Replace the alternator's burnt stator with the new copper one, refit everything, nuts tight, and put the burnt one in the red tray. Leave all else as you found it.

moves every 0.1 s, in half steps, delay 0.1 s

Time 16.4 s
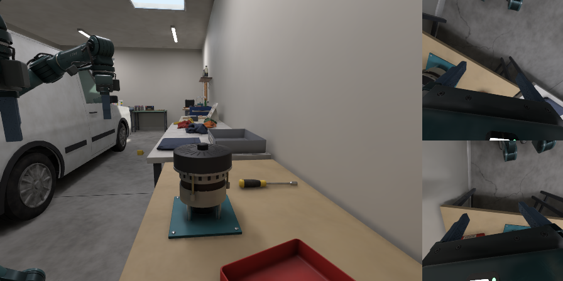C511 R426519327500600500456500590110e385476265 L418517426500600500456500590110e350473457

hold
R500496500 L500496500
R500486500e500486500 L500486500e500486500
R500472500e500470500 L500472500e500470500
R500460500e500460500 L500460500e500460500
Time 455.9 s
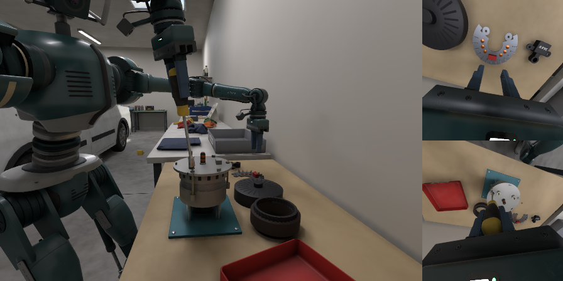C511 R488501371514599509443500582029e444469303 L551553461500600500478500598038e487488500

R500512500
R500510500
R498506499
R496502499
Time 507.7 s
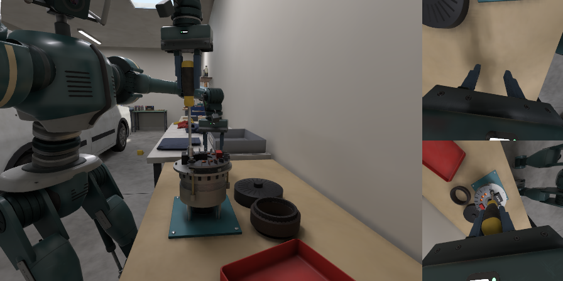C511 R491495380501600500400501499029e434426331 L507553454500600500402500518052e473488521

R500500500501388498500
R500498500500388497500
R500500500500388497500
R500502500501386498500e518528483
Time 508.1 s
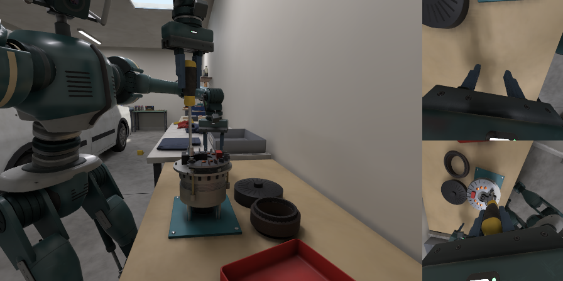C511 R491495380500600501434501425029e439433325 L507553454500600500402500518052e473488521

R500500500501388498500
R499498502500388497500
R500500503500388497500
R502502501500386500500
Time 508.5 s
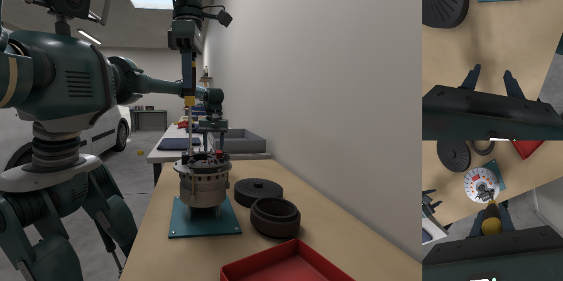C511 R491495380500600500511500401029e443439322 L507553454500600500402500518052e473488521

R501502498500388500500e514526491
R500500500501388498500e506514495
R499498502501388498500
R500500500500388497500e511518496
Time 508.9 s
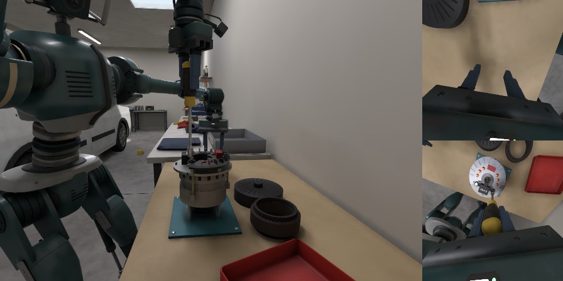C511 R491495381499600500587501450029e446444320 L507553454500600500402500518052e473489521

R502500501501386498500
R500500500501388498500
R500500500501388498500e511522496
R500500500500388497500
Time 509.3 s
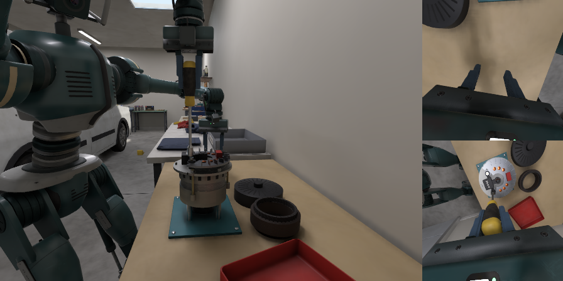C511 R491495381500600500595500531029e448449319 L507553454500600500402500518052e473488521

R502500501498386499500
R502500501500388500500
R500500503500388500500e508518499
R500500500501388498500
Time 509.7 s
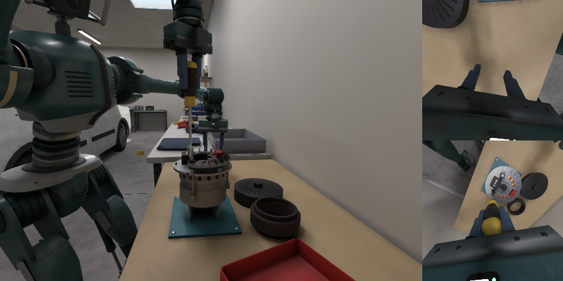C511 R492495381500600499540500591029e450454319 L507553454500600500402500518052e473489521

R499500502501388498500
R500500500501386498500e507518498
R502502501498394499500
R500506500498432499500
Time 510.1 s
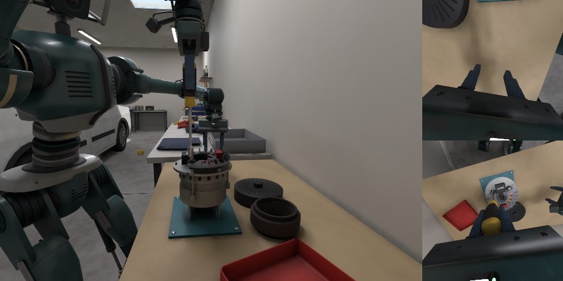C511 R492495381501600500460501592029e452458318 L507553454500600500402500518052e473488521

R499512502
R500508500
R500506500500500500500
hold
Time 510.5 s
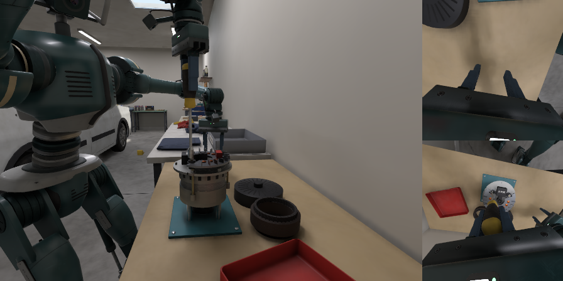C511 R492496381501600500451501587029e452459318 L507553454500600500402500518052e473488521

hold
R501508498502548501500
R501510498502594501500
R500510500499614502500e492480501
R500510500499614502500e492478501
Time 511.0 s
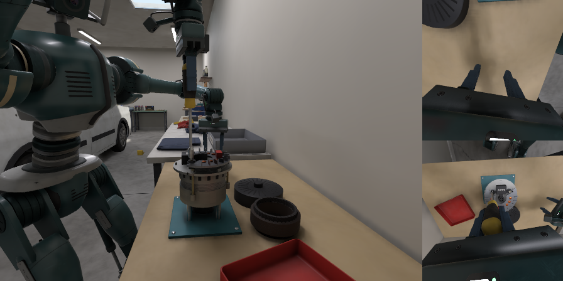C511 R492496381501600500491500600029e451456318 L506553454500600500402500518052e473489521

R501510498499616502500e492480501
R500510497500614503500e492482501
R500510497500616503500e490482500
R498510499498616503500e492482504
